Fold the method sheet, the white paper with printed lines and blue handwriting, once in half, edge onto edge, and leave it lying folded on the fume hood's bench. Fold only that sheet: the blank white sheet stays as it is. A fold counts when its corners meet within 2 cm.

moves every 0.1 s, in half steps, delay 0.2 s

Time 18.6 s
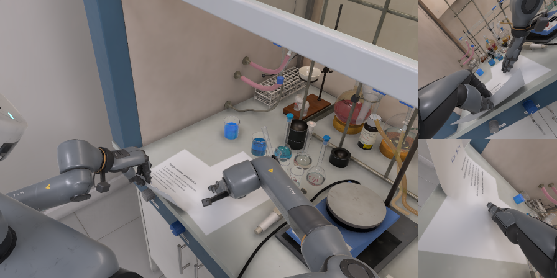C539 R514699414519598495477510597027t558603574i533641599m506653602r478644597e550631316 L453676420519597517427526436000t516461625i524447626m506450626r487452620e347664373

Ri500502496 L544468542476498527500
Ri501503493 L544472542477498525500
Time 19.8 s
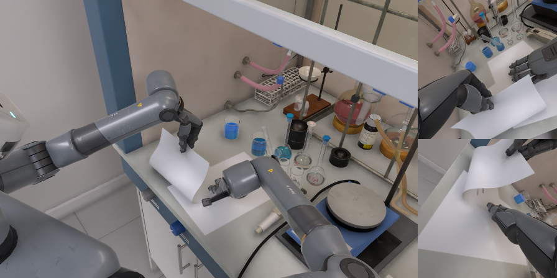C539 R514700414519598494477510597028t558603574i533642596m506653601r478644597e550631316 L482669447482597482430475433000t516461625i524447626m506450626r487452620e395646405

L517518518
L513512513
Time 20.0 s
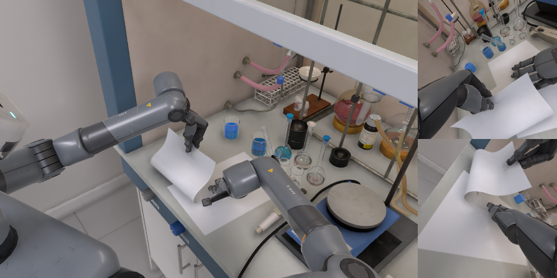C539 R514700414519598494477510597028t558603574i533642596m506653601r478644597e550631316 L485672450482597482430475433000t516461625i524447626m506450626r487452620e399645406

L509506508
hold
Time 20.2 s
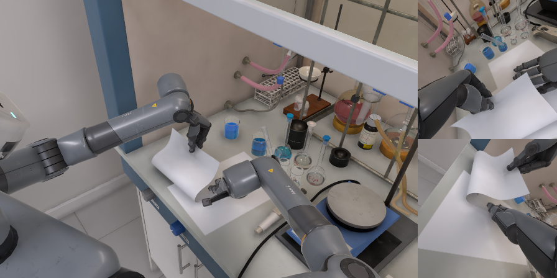C539 R514700414519598494477510597028t558603574i533642596m506653601r478644597e550631316 L487674452482597483430475433000t516461625i524447626m506450626r487452620e401644405

hold
hold
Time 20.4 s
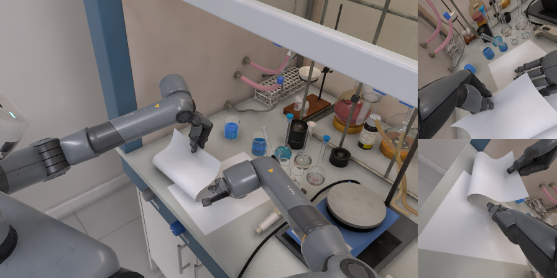C539 R514700414519598494477510597028t558603574i533642596m506653601r478644597e550631316 L488675453482597483430475433000t516461625i524447626m506450626r487452620e402644405

hold
L501500510497500497500
R500500500 L504500518496500495500
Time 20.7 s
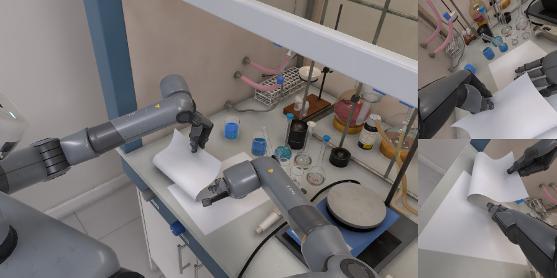C539 R514700414519598495477510597028t558603574i533642596m506653601r478644597e550631316 L488675453483597483430476433000t516461625i524447626m506450626r487452620e402644405

R500494500 L505500513497500497500
R501486497
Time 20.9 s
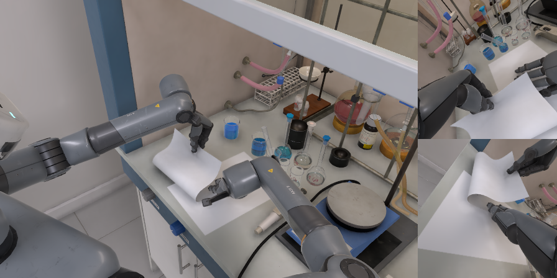C539 R514700414519598495477510597028t558603574i533642596m506653601r478644597e550631316 L488675454483597482430476433000t516461625i524447626m506450626r487452620e402644405

R508484487500506500500
R516484473500510500500m500501499
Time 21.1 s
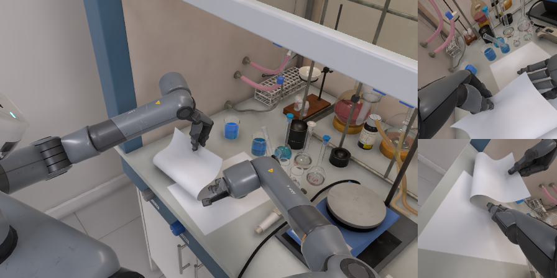C539 R514700414519598494477510597028t558603574i533642596m506653601r478644597e550631316 L489675455485597481430476433000t516461625i524447626m506450626r487452620e403643406

R524482454499516503500
R526478440498520507500
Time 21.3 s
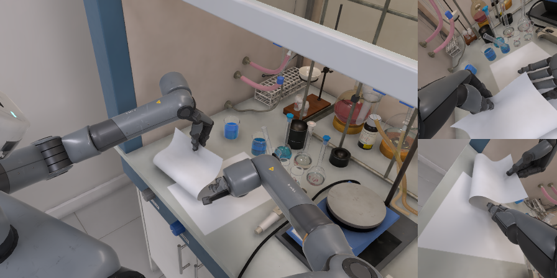C539 R515698414519598494477510597027t558603574i533642596m506652602r478644597e550630315 L489675456485597481430475433000t516461625i524447626m506450626r487452620e403643406

R510474444499516515500
R488474453498512524500
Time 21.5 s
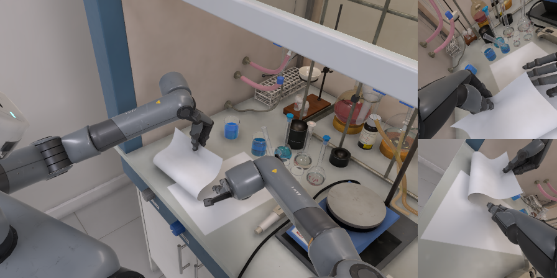C539 R517696409518598493484510598028t558603574i533642596m506653602r478644597e552628310 L489675456485597481430476433000t516461625i524447626m506450626r487452620e403643406

R471474459496508531500 L498500501
R464476464495506534500
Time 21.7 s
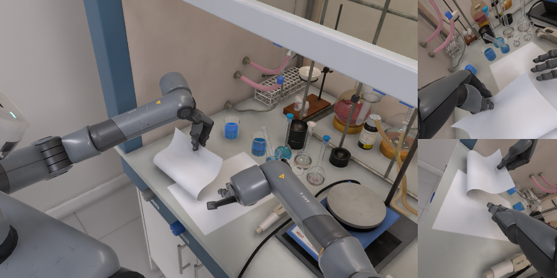C539 R519693402512599492490510599028t558603574i533642596m506653601r478644597e554625304 L489675455485597481430476433000t516461625i524447626m506450626r487452620e403643406

R458474464496504531500
R451470462498502524500
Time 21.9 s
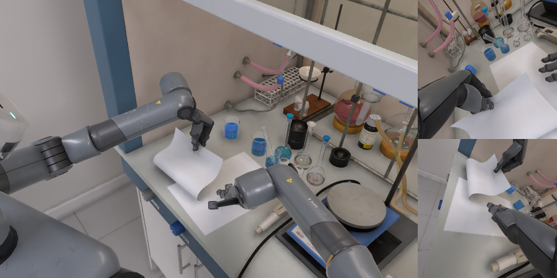C539 R517691399504599490492510599028t558603574i533642596m506653601r478644597e555624299 L489675455485597481430476433000t516461625i524447626m506450626r487452620e403643406

R442466459498498513500
R433464464500494506500
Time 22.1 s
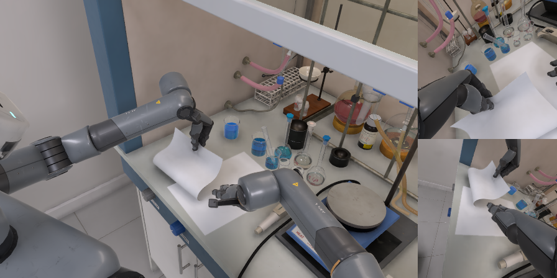C539 R512688395492599489493510599028t558603574i533642596m506653601r478644597e556623296 L489675456485597481430476433000t516461625i524447626m506450626r487452620e403643406

R433472489499492503500
R434484518498488501500
